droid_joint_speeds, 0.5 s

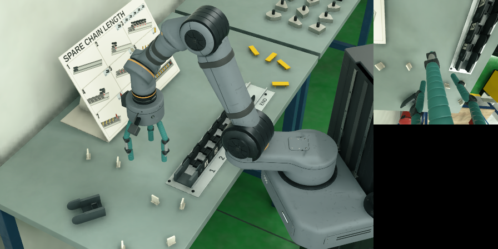R joints 19 25 18 123 -13 45 25, 417 -260 80, -1 0 -100, -98 -17 1, 92. Torso joints 716. Base. Camera 639 940 1272, -20 -72 -67, -96 27 0

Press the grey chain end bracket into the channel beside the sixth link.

[-0.40, -0.11, 0.42, -0.68, -0.07, 0.31, 1.15, 0.28, 0.000, 0.000, 0.000, 0.000]
